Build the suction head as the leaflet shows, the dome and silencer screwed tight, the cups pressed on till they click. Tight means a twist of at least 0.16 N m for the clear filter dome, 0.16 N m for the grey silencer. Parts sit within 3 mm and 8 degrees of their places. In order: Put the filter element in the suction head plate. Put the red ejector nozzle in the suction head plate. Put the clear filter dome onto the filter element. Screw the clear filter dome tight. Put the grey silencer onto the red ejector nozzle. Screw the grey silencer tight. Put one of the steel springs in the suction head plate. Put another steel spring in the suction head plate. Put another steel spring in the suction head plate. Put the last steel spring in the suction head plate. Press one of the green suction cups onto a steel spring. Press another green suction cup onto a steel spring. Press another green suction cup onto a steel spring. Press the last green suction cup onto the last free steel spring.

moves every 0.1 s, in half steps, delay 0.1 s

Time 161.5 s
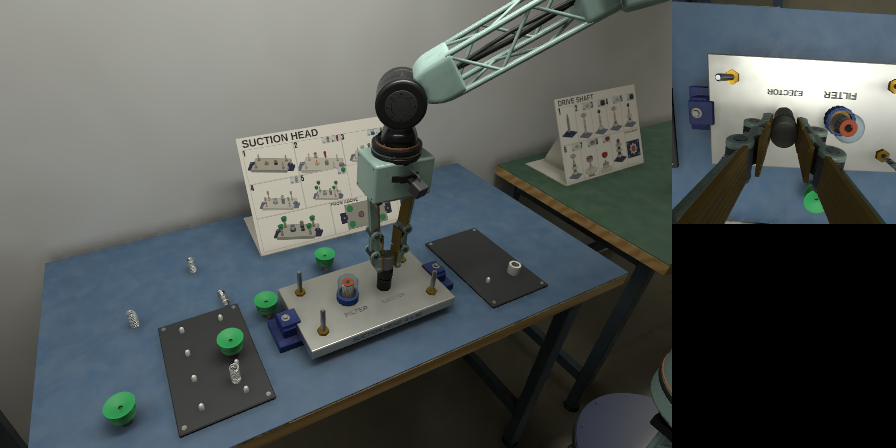C536 R527644426500600499404500472030e630504413

R498500500502582498500
R500500500502582498500
R500500500500584498500
R500500502500584500500
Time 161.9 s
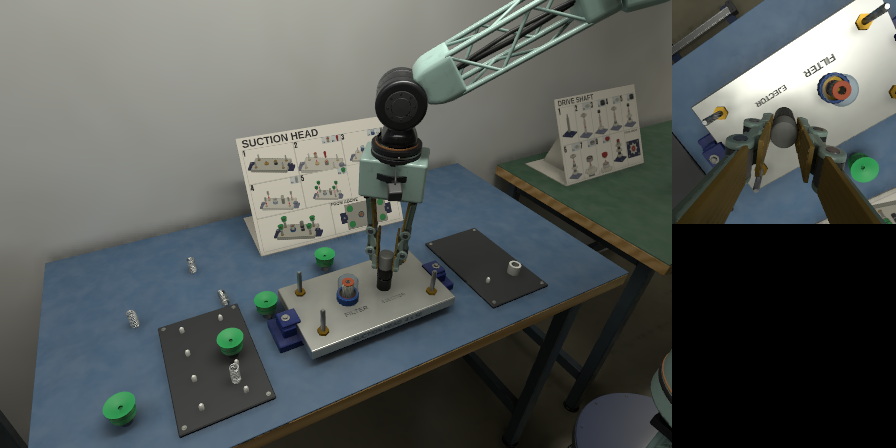C536 R527644426500600500405500532030e630504413

R500500502500582500500
R500500500500582498500
R500500500500582498500
R500500500500582498500
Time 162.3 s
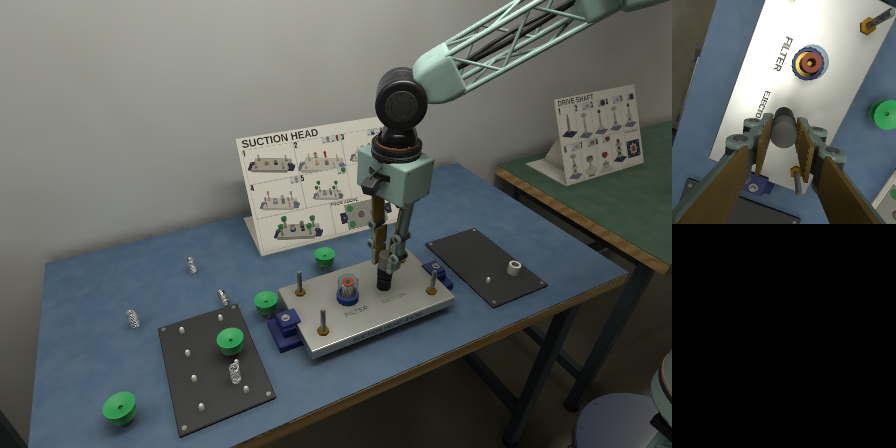C536 R527644426500600500441500581030e630504413

R500500502500572500512
R500500500500544500500
R500500500
hold
